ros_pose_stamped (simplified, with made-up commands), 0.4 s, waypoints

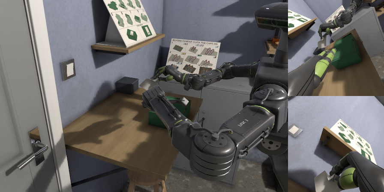R 594 -105 1100, 88 9 -47, 47 3 88, 0, tips 14 44 123, 24 49 125, 6 51 125, -10 43 56, -22 42 51. L 433 212 1040, 9 -21 -97, -38 89 -23, 29, tips 56 -104 74, 27 -144 96, 4 -154 102, -18 -145 98, -40 -123 85. Base. Camera 95 968 1515, 43 -80 -41, -88 -48 1
right_pose: {position: {x: 0.5944, y: -0.1054, z: 1.1003}, orientation: {x: 0.579, y: 0.633, z: 0.385, w: 0.342}}
right_gripper: {position: 0.0000}
right_thumb: {thumb_x: 0.0139, thumb_y: 0.0437, thumb_z: 0.1227}
right_index: {index_x: 0.0240, index_y: 0.0490, index_z: 0.1251}
right_middle: {middle_x: 0.0064, middle_y: 0.0512, middle_z: 0.1248}
right_ring: {ring_x: -0.0100, ring_y: 0.0433, ring_z: 0.0560}
right_little: {little_x: -0.0219, little_y: 0.0416, little_z: 0.0507}
left_pose: {position: {x: 0.4327, y: 0.2118, z: 1.0397}, orientation: {x: -0.200, y: 0.973, z: -0.112, w: 0.024}}
left_gripper: {position: 0.0294}
left_thumb: {thumb_x: 0.0556, thumb_y: -0.1042, thumb_z: 0.0739}
left_index: {index_x: 0.0268, index_y: -0.1436, index_z: 0.0963}
left_middle: {middle_x: 0.0044, middle_y: -0.1535, middle_z: 0.1017}
left_ring: {ring_x: -0.0178, ring_y: -0.1448, ring_z: 0.0977}
left_little: {little_x: -0.0396, little_y: -0.1228, little_z: 0.0850}
base: {forward: 0.0000, left: 0.0000, turn_left: 0.000}

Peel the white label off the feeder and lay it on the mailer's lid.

right_pose: {position: {x: 0.5929, y: -0.1035, z: 1.1004}, orientation: {x: 0.578, y: 0.635, z: 0.381, w: 0.343}}
right_gripper: {position: 0.0004}
right_thumb: {thumb_x: 0.0138, thumb_y: 0.0452, thumb_z: 0.1223}
right_index: {index_x: 0.0224, index_y: 0.0451, index_z: 0.1232}
right_middle: {middle_x: 0.0060, middle_y: 0.0467, middle_z: 0.1217}
right_ring: {ring_x: -0.0103, ring_y: 0.0428, ring_z: 0.0556}
right_little: {little_x: -0.0212, little_y: 0.0408, little_z: 0.0514}
left_pose: {position: {x: 0.4328, y: 0.2114, z: 1.0398}, orientation: {x: -0.200, y: 0.973, z: -0.112, w: 0.024}}
left_gripper: {position: 0.0290}
left_thumb: {thumb_x: 0.0558, thumb_y: -0.1046, thumb_z: 0.0741}
left_index: {index_x: 0.0267, index_y: -0.1436, index_z: 0.0964}
left_middle: {middle_x: 0.0046, middle_y: -0.1530, middle_z: 0.1018}
left_ring: {ring_x: -0.0179, ring_y: -0.1443, ring_z: 0.0971}
left_little: {little_x: -0.0388, little_y: -0.1224, little_z: 0.0851}
